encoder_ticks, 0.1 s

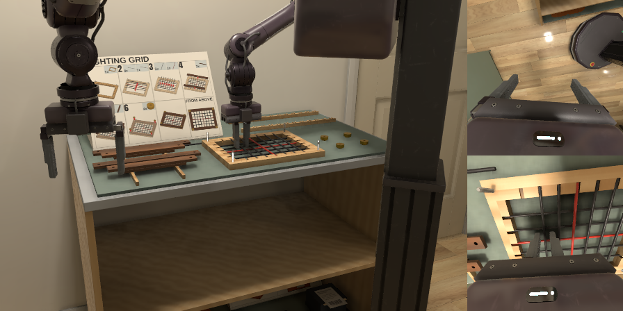R joints 60 62 -95 104 -62 -20 -6, 373 -287 36, -1 0 -100, -73 -68 1, 19. L joints 107 60 -128 103 -65 3 -111, 450 329 161, 0 0 -100, -88 -47 0, 110. Torso joints 830. Base. Camera -87 990 463, 34 -88 -32, -94 -35 0
2732,2759,963,3234,1348,1815,1984,19,3261,2727,588,3220,1309,2080,784,110,830,0,0,2048

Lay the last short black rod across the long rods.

2756,2782,983,3276,1305,1822,2015,19,3261,2728,588,3220,1309,2080,784,110,830,0,0,2048
